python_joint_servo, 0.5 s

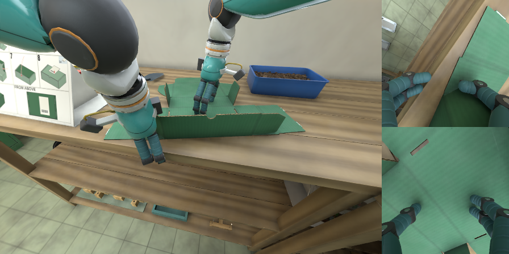R joints 87 22 -81 52 90 -72 -109, 567 -18 20, 2 9 -100, -92 39 2, 84, tips 0 -51 145, 12 50 147, -12 50 147. L joints 79 48 -89 119 52 -78 -59, 405 120 5, 30 6 -95, 85 43 30, 48, tips 0 29 129, 12 -29 131, -12 -44 134. Torso joints 477. Base. Head 4 40. Camera 190 7 240, 76 5 -65, 7 -100 0
right.servo_j([1.527, 0.379, -1.411, 0.914, 1.565, -1.253, -1.911])
right.gripper.move(0.084)
right.move_thumb(0.000, -0.051, 0.145)
right.move_index(0.012, 0.050, 0.147)
right.move_middle(-0.012, 0.050, 0.147)
left.servo_j([1.373, 0.833, -1.554, 2.073, 0.902, -1.357, -1.024])
left.gripper.move(0.048)
left.move_thumb(0.000, 0.029, 0.129)
left.move_index(0.012, -0.029, 0.131)
left.move_middle(-0.012, -0.044, 0.134)
torso.move(0.477)
base.move(0.000, 0.000, 0.000)
head.move(0.072, 0.705)

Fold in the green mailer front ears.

right.servo_j([1.514, 0.376, -1.429, 0.927, 1.532, -1.217, -1.886])
right.gripper.move(0.082)
right.move_thumb(0.000, -0.052, 0.146)
right.move_index(0.012, 0.046, 0.149)
left.servo_j([1.384, 0.856, -1.520, 2.059, 0.973, -1.335, -1.052])
left.gripper.move(0.030)
left.move_thumb(0.000, 0.030, 0.130)
left.move_index(0.012, -0.027, 0.131)
left.move_middle(-0.012, -0.007, 0.121)
base.move(0.000, 0.000, -0.001)
head.move(0.071, 0.703)
